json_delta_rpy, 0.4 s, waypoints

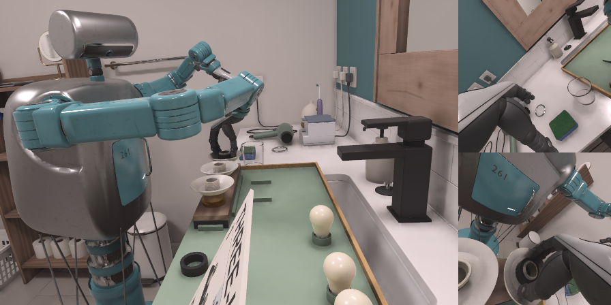R 426 53 111, 0 1 -100, -77 64 0, 56, tips 15 11 125, 24 82 125, 6 82 126. L 428 333 227, 0 0 -100, -100 0 0, 96, tips 15 12 123, 21 -106 124, 4 -106 125. Base. Camera 567 -836 368, -14 95 -28, 99 11 -9

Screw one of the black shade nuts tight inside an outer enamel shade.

{"right": {"position": {"x": -0.7, "y": 0.2, "z": -1.0}, "rotation": {"roll": -0.8, "pitch": -0.3, "yaw": 46.2}, "thumb": {"thumb_x": 0.2, "thumb_y": 0.0, "thumb_z": 0.0}, "index": {"index_x": 0.4, "index_y": 0.7, "index_z": 0.0}, "middle": {"middle_x": 1.0, "middle_y": 0.0, "middle_z": 0.0}}, "left": {"position": {"x": -0.2, "y": 0.3, "z": -0.1}, "rotation": {"roll": -0.1, "pitch": 0.0, "yaw": 0.0}}}
